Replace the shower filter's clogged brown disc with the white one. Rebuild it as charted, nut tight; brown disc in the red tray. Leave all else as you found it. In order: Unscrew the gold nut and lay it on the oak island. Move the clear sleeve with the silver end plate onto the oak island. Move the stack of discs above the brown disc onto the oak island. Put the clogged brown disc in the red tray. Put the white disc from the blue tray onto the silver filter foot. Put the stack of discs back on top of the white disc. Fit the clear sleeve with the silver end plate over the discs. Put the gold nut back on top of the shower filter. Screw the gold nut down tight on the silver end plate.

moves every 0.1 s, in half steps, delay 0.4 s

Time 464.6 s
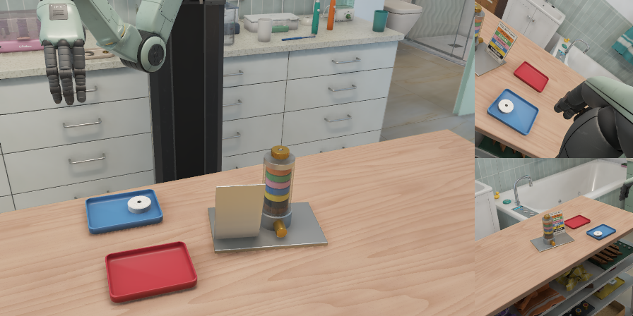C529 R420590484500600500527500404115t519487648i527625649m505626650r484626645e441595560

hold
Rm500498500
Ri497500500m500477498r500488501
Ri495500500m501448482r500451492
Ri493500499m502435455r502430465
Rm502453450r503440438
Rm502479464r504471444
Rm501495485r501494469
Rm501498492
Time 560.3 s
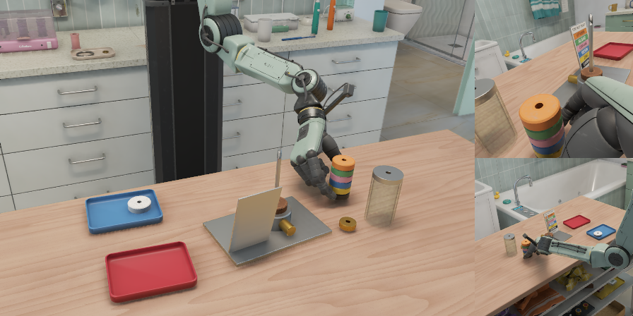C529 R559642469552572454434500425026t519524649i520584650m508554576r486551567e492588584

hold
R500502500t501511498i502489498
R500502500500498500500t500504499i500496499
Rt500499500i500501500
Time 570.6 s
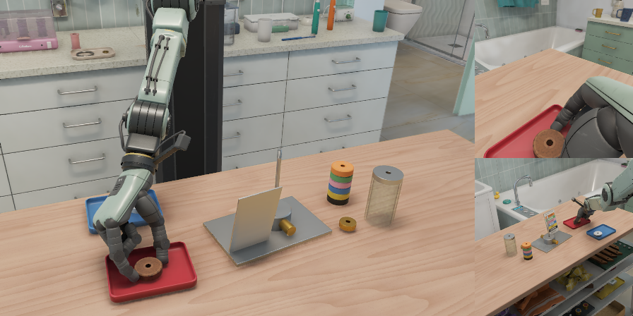C529 R465643406538585463430500428026t520524649i519586650m508554576r486552568e467554526

R501490502502502501500t499492500i500510500m500499505r500498504
R501478502500504500500t499492500i500510500m500499507r500499506
R501472511500510500500t500497500i500505500m500500507r500499506
R500474521500516500500i500500499m500500507r500499506
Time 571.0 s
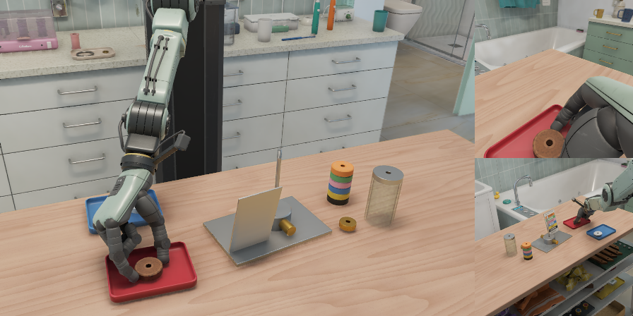C529 R465643407538585463431500428028t520523649i520587650m508554576r486552568e467555527

R499476525500520500500t500502500i500498500m500500507r500499505
R498476529500524500500r500498505
R498478543500536500500r500499503
R499482560500546500500
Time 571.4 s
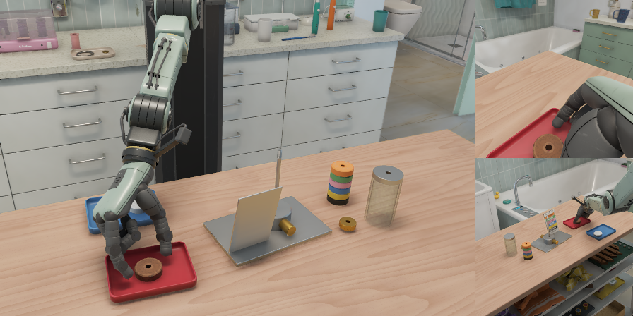C529 R465639408537585462428500430040t519516649i520597650m508553582r486550573e469562533

R498490570499552502500
R497498574499552502500m500500501
R497504574500552500500
R498506572502552501500
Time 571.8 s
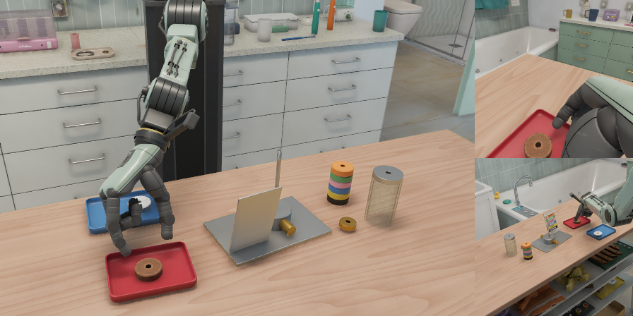C529 R464634415529585456415501447037t519518649i520595650m508553589r486548579e473572544

R498506572502552501500
R498506572502552501500
R497506574502552501500
R496506570502550501500
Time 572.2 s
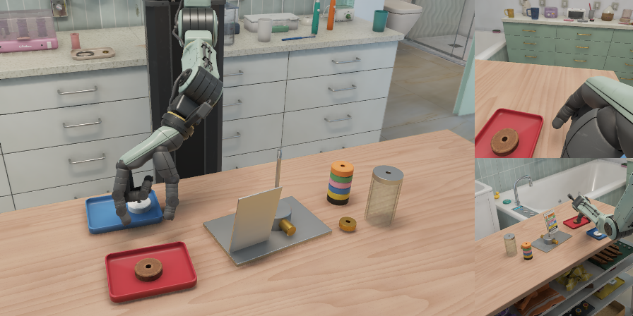C529 R462632431509584447401500483037t519518649i520595650m508553590r486548580e479579555

R497506566502548501500
R497506560502544501500
R497504545502534499500
R498504529502522499500
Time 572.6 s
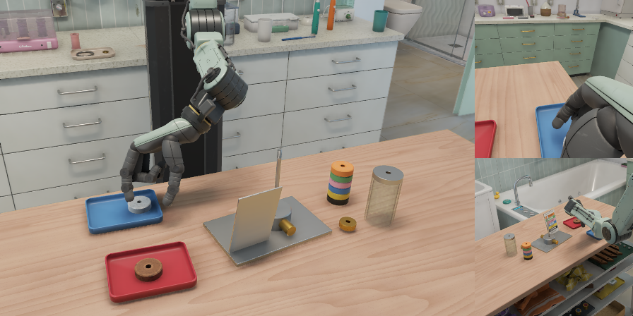C529 R461633447488584448403500523037t519518649i520595650m508553590r486548580e483580558

R500502513502510501500
hold
R500500500
hold
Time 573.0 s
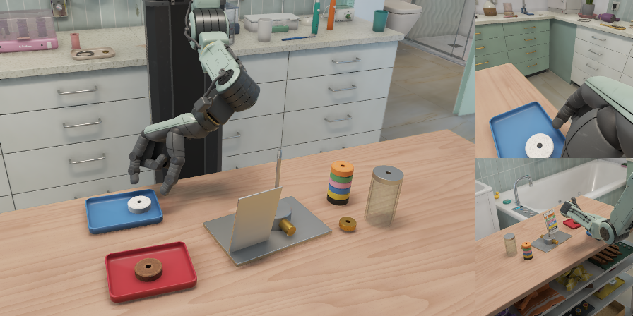C529 R459634460472584454415501552037t519518649i520595650m508553590r486548580e485579557

R499502498t500502500i500498500
R491506489t500503500i500497500m500500499
R483512478t501507499i501493499m500499497r500500498
R476518468t500501500i500499500m500499500r500500501
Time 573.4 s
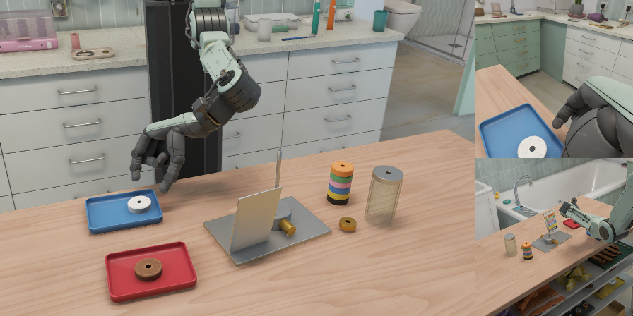C529 R459634462470585456417500556037t519518649i520595650m508553590r486548580e485579557

R474522467501502498500r500500501
R483524478r500500501
R495524490500500500500
R499520498
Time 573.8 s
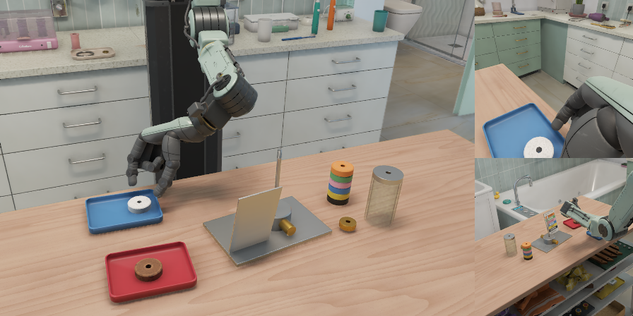C529 R457636459470585456417500556030t520522648i520590650m508552588r486548579e485577554

R500516500
hold
hold
R500502500t500501500i500499500
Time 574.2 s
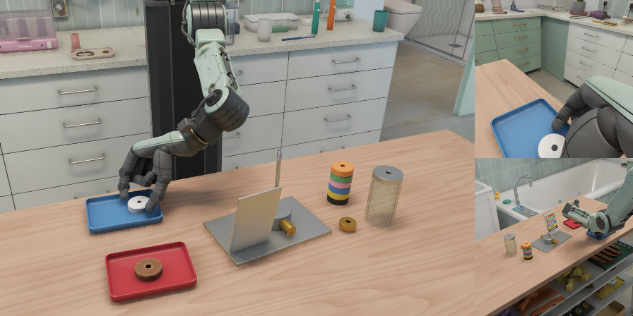C529 R453642454470585457418500557032t519520649i520592650m508552589r486548580e484573547

Rt500505500i500495500
Ri500494500
Rt499505500i500494500
Rt499505500i500494500
Rt499500500i500498500
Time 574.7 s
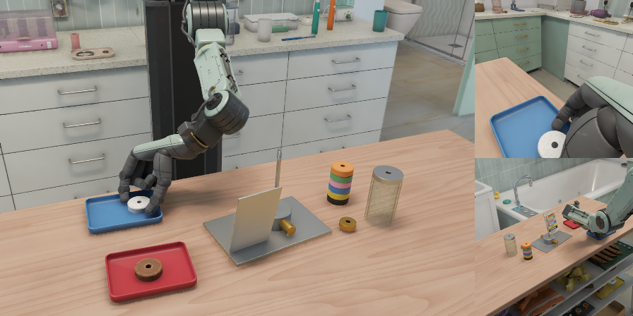C529 R453643455470585456418500557032t520520649i520592650m508552589r486548580e484573546

Rt499505499i500494499m500501499r500500499
Rt500510498i501489498m500500496r500500496
Rt500513497i501487497
R500494500m500500496r500500496
R500478500t500514497i502486497m500500496r500500497
